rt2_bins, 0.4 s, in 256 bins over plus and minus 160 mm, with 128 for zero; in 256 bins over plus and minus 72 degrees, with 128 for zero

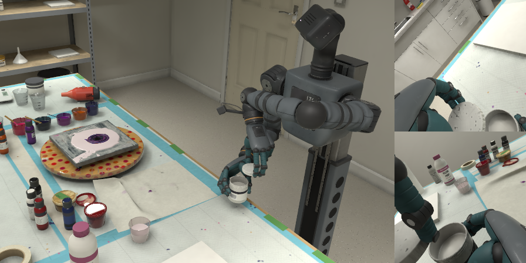R 384 0 67, 41 78 -47, 88 -47 0, 52, tips 15 14 124, 23 80 125, 6 81 125, -10 42 56, -22 42 51. L 356 27 163, 0 0 -100, -34 -94 0, 59, tips 15 -10 124, 24 -83 125, 7 -84 126, -10 -43 56, -22 -42 51. Camera 1196 814 873, -54 -70 -46, -80 60 4

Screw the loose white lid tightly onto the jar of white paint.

0 128 128 128 128 128 128 156 128 128 128 128 128 128 128 128 128 128 128 128 128 128 128 133 124 125 127 131 128 138 129 128 127 127 128 128 128 127 127 128 128 128 128 128 128
